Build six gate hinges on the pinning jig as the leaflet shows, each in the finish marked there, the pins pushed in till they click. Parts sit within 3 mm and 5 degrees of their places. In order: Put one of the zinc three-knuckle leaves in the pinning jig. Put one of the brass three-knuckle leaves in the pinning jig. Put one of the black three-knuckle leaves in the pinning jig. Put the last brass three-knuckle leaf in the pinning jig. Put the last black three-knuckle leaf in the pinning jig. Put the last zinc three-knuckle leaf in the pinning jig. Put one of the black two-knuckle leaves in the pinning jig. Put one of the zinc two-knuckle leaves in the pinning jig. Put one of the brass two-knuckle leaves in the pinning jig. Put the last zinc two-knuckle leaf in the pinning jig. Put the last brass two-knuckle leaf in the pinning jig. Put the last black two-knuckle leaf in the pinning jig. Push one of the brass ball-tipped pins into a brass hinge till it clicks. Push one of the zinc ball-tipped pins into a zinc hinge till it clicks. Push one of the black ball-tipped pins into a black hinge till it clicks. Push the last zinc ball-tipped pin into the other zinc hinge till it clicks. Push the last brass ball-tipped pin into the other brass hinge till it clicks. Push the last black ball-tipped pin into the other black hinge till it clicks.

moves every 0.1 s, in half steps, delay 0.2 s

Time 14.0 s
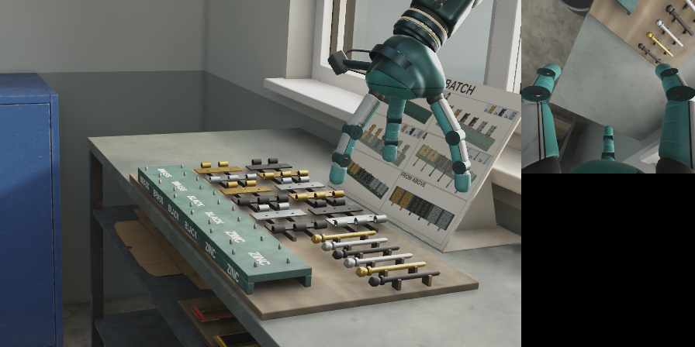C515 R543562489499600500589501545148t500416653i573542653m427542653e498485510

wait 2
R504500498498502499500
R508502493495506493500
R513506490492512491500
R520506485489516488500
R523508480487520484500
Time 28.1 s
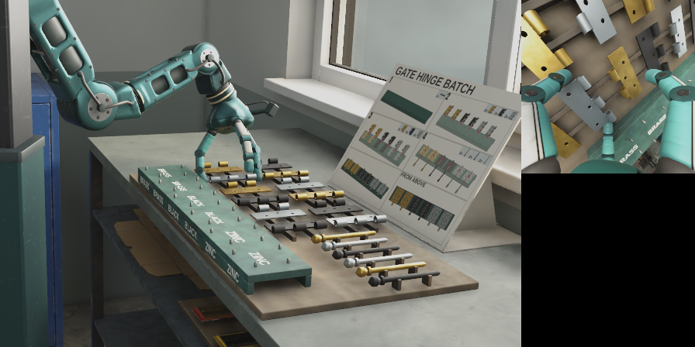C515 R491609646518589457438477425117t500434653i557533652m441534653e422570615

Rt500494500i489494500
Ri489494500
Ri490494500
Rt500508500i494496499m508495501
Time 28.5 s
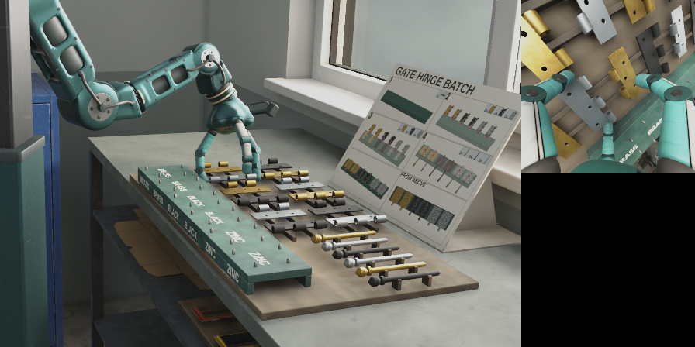C515 R491609646517589457438476425106t500434653i543525652m441534653e422570615

Rt500524499i480488494m527484499
Rt500536495i467481485m544475493
Rt500536494i468482484m550471490
Rt500539492i478487487m554469484
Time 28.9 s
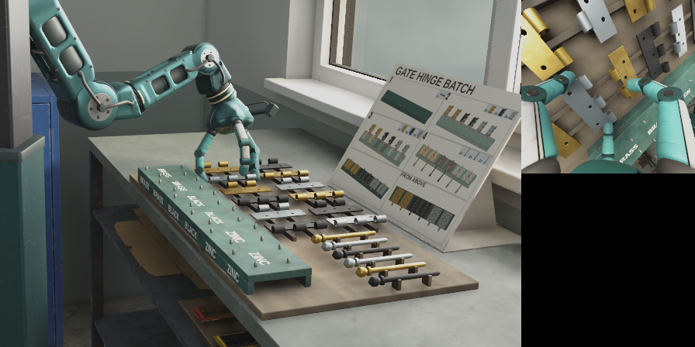C515 R491609646517589457438476425094t500439653i532518651m442534652e422570615

Rt500540492i492495498m553470486
Ri500500504
Rm553470486
R503498500i501501501m553470486
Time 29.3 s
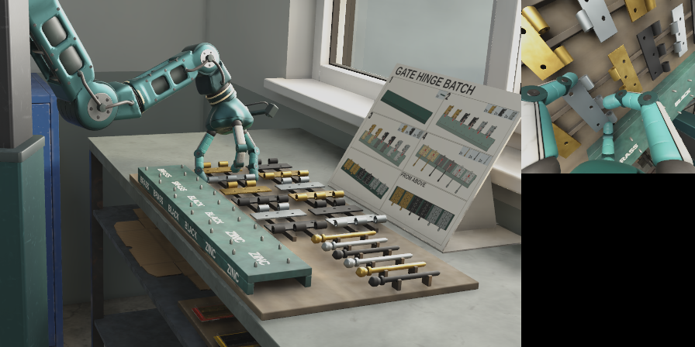C515 R491609646517589457438476425067t500441652i500500637m442534652e422570615

R503486500i499500499m553471486
R503466500m553471486
R500444500m554471486
R500438490m554471486
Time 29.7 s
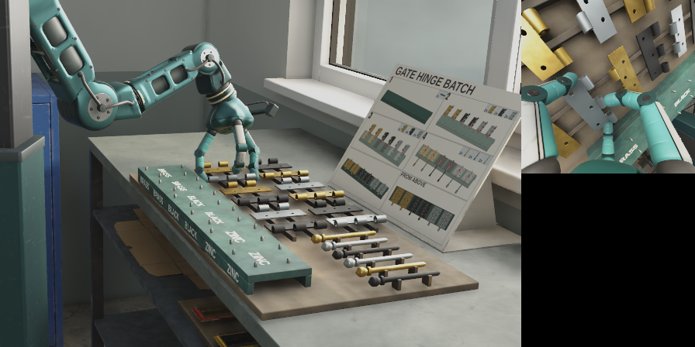C515 R491608646517589457438476426069t500441652i502501639m442533652e422570615

R500448474m554471486
R504466454m554472486
R505484437m554472486
R505496417m554472486
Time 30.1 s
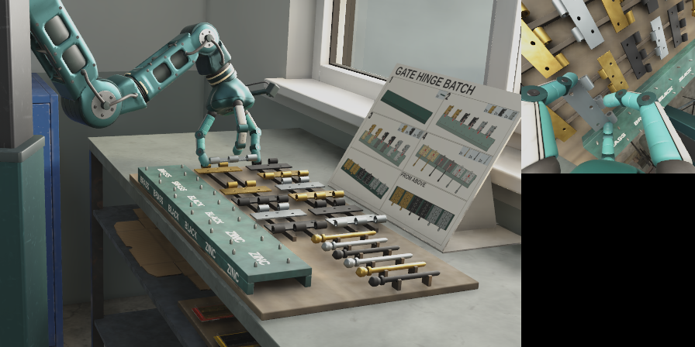C515 R491596643518589457437477425068t500441652i501501639m442533652e424569615

R506500400m554472486
R507500390m554472486
R508500385m554472486
R508500385m554473486
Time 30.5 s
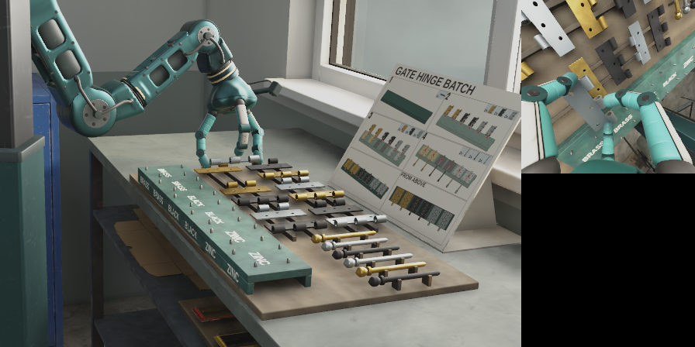C515 R493595625518589457437477425068t500441652i501501639m442533652e422573605

R506500387m555473486
R506500387m555473486
R506500387m555473486
R509500387m555473486
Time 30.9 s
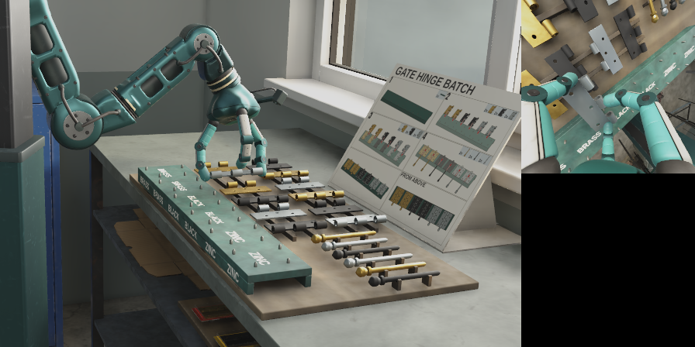C515 R494595604518589458437477425068t500441652i501501639m442533652e420575598

R509500387m555474486
R508500385m555474486
R506500387m555474486
R507498393m555474486
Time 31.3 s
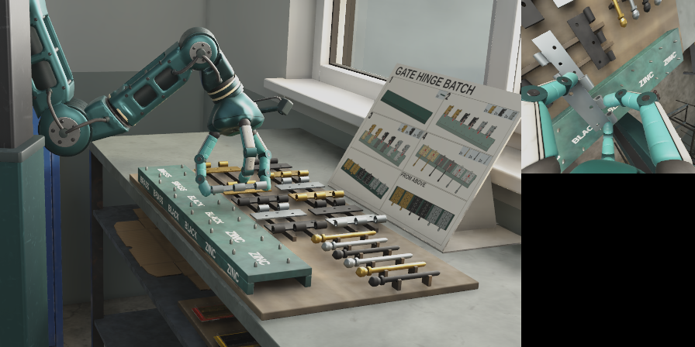C515 R496596581518589458437477425068t500441652i501501639m442533652e419576589

R506498400m555474486
R507502415m555474486
R504512434m556475486
R503520458m556475486
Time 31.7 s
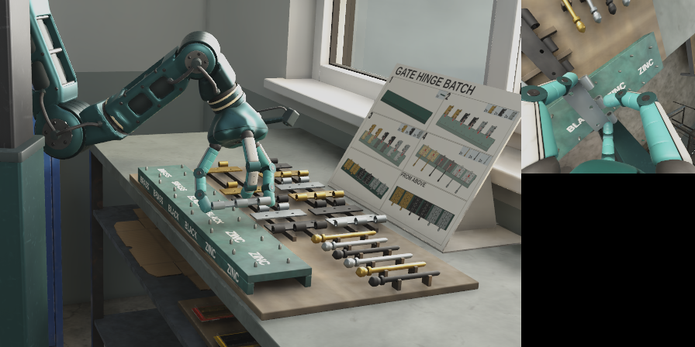C515 R497596559518589458438477425068t500441652i501501639m442533652e421575582

R501524480m556475486
R499522494m556475486
Rm556475486
Rm556476485
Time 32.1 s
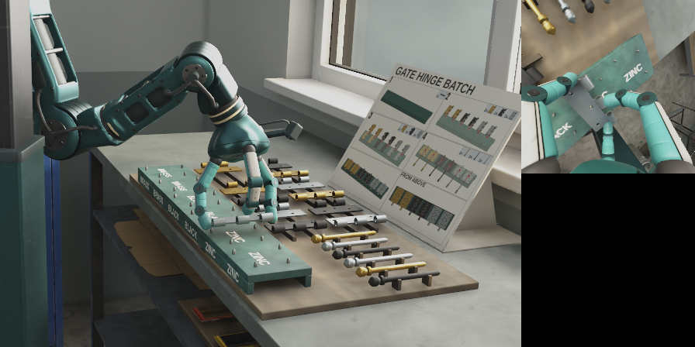C515 R498600549518589457437477425068t500441652i501501639m442533652e421575579

Rm556476485
Rm556476485
Rm556476486
Rm556476485
Rm556476485
Rm557477485
R499500502499498502500m557477485
R495498503499494502500m557477485
R493500505500492500500m557477485
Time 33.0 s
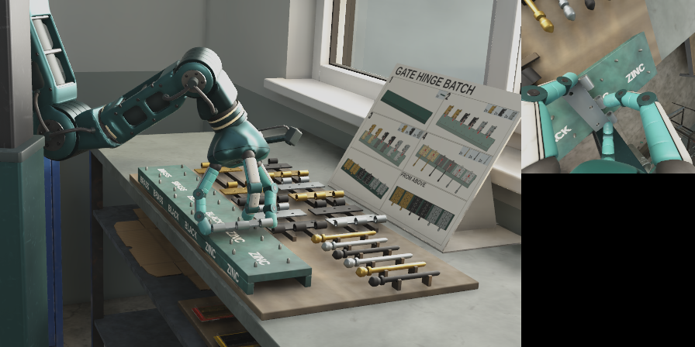C515 R498601549518589457437477426068t500441652i501501639m442533652e420575579

R495502503500496500500m557477485
R499508502m557477485
R500510500m557478485
R500510500m557478485
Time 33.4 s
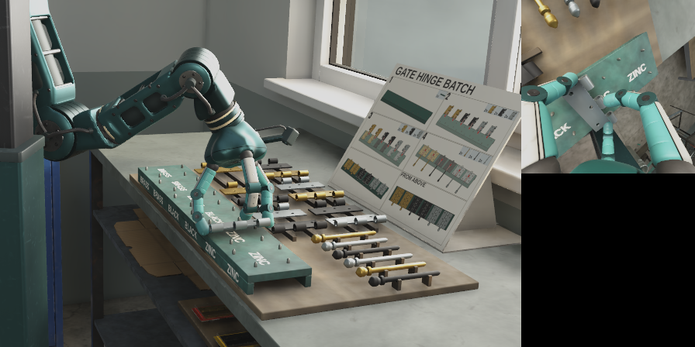C515 R497601550519588457440476423068t500441652i501501639m442533652e419575579

Rm557478485
Rt499539492m557478485
R500500500t499539492m557478485
Rt499539492m557478485
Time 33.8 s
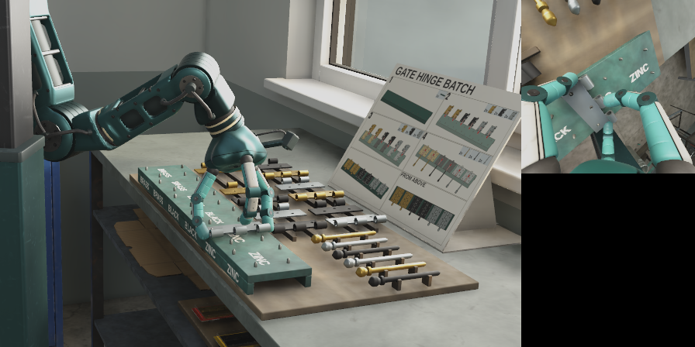C515 R497603550519588457440476424068t500441652i501501639m442533652e419575579

Rt499539492m557478485
Rt499539492m557478485
Rt499539492m558479485
Rt499539492m558479485
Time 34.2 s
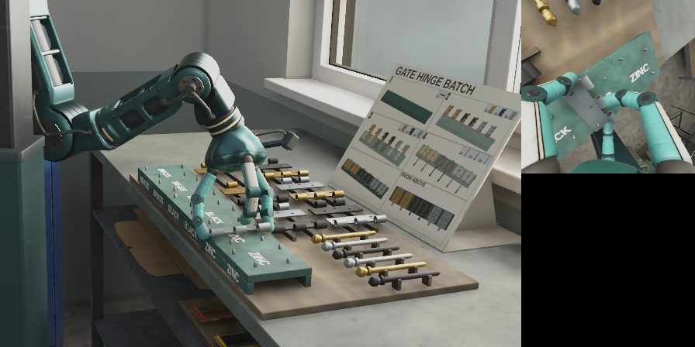C515 R497603550519588457440476424068t500441652i501501639m442533652e419575579

Rt499520498m530487498
R500498500t500501500m500500501
Rt500499500i501501500m499500500
Rt500499500i502501500m499500500
Rt500498500i503502501m500500501
Rt500498500i504502502m499500500
